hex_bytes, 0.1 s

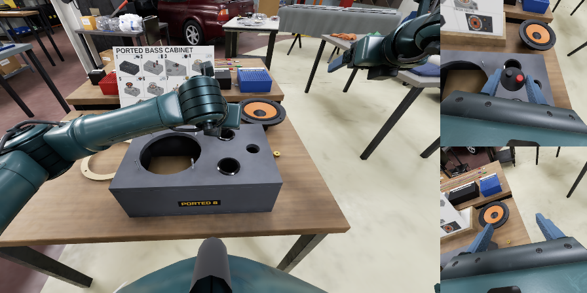R 326 156 451, 9 56 82, 99 1 -11, 90. L 1 274 395, 14 67 73, 98 -1 -18, 51. Base. Head -2 43. Camera 533, 0 68 74, 100 0 0

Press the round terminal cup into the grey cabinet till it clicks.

8008008008008008002E4800800800800800800A0981F79E800800800
